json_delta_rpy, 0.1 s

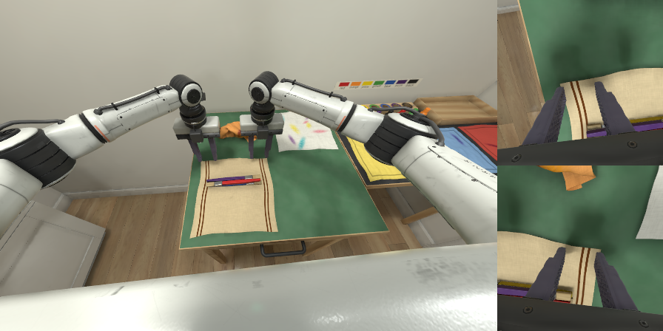R 535 -85 842, 0 0 -100, -2 -100 0, 45. L 540 108 840, -1 0 -100, -2 -100 0, 45. Base. Head -6 54. Camera 142 -7 1323, 58 -6 -81, -10 -100 0

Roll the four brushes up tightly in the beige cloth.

{"right": {"position": {"x": 0.0, "y": 0.0, "z": -4.8}}, "left": {"position": {"x": 0.9, "y": 0.0, "z": -4.9}}}
